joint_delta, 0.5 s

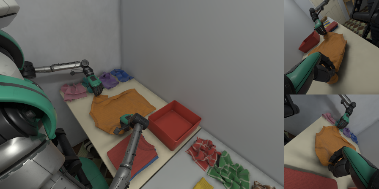R joints 17 42 -34 105 74 -64 -53, 390 -116 57, 2 6 -100, 16 98 7, 0, tips 16 43 122, 20 58 124, 4 58 124, -13 55 122, -28 57 109. L joints 13 47 -17 89 90 -79 -81, 407 265 55, 0 -10 -100, -6 99 -9, 0, tips 16 -45 122, 20 -59 125, 4 -55 124, -13 -53 122, -28 -55 109. Torso joints 329. Base. Camera 110 -499 707, 55 54 -63, 74 -67 8

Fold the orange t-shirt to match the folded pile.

R465532520533504519513499t501511495i500493498m500498500l500501500 L501510507483515478464501t501490496i500509497m500502499r500500500l500500500 B500500500
